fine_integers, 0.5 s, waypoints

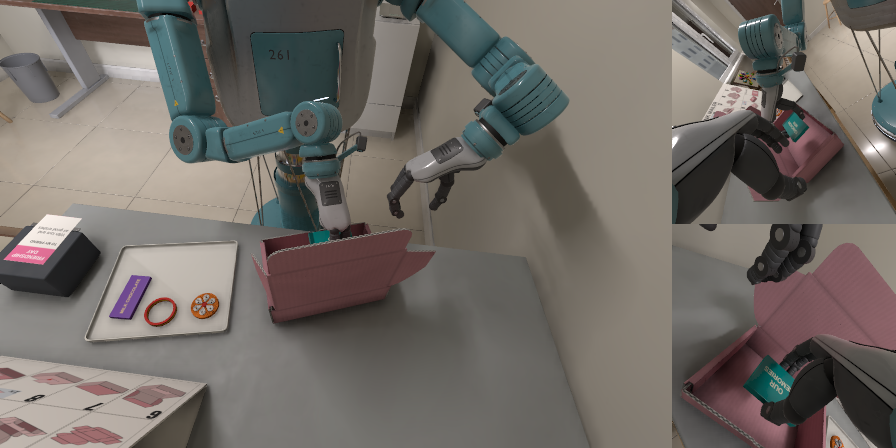R 511 -4 845, -1 -1 -100, 100 -1 -1, 53, tips 16 12 124, 22 81 126, 4 81 125. L 531 140 937, 7 -2 -100, 8 100 -1, 52, tips 16 -14 124, 21 -81 126, 4 -80 125. Base. Camera 854 -110 1333, -61 19 -77, 24 97 5
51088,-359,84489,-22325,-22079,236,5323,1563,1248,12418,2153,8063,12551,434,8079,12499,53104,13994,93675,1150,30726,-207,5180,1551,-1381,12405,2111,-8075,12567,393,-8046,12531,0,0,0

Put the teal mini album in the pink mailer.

51999,2345,83147,-22222,-22245,74,3880,1591,2501,12324,2124,7269,12469,435,7535,12418,53109,13978,93646,1150,30731,-220,5194,1559,-1390,12375,2128,-8097,12564,414,-8112,12528,-3,6,0
